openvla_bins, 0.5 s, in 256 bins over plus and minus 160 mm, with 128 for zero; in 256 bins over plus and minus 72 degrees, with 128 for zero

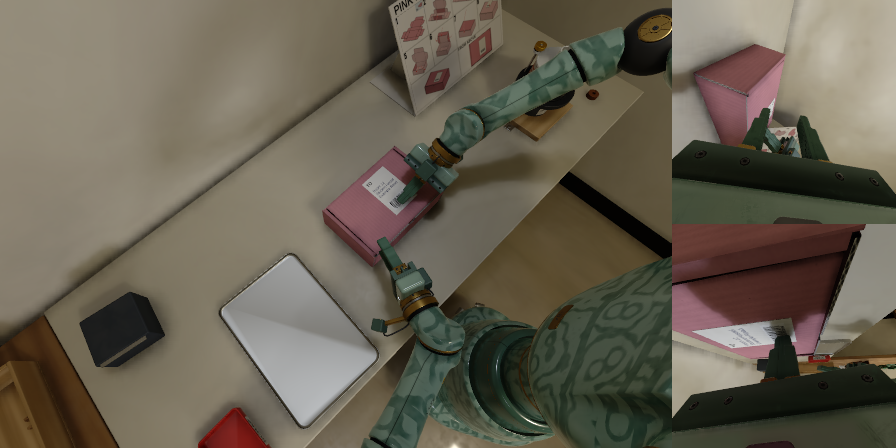R 160 -62 814, -53 66 54, 70 70 -17, 0. L 102 53 722, -38 -73 56, -19 -53 -83, 39. Base. Camera 827, -3 -39 -92

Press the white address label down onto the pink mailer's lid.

171 77 95 128 128 128 124 100 153 94 128 128 128 163 128 128 128
